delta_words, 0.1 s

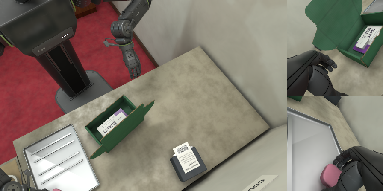R -358 933 -71, 3 100 -1, 97 -4 -26, 57, tips 13 4 104, 17 74 106, 3 75 105, -11 75 102, -23 77 91. L -46 777 466, 0 100 0, -42 0 91, 60, tips 13 -3 105, 18 -76 106, 3 -76 105, -11 -76 102, -23 -75 91. Base. Camera 950, 2 92 40, 100 -3 0

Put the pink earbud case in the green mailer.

R down 1 away 1 tipaway 0 close 3t500503500i500499500m500497500r500497500l500497501 L right 0i500500500m500500500r500500500 B500500500
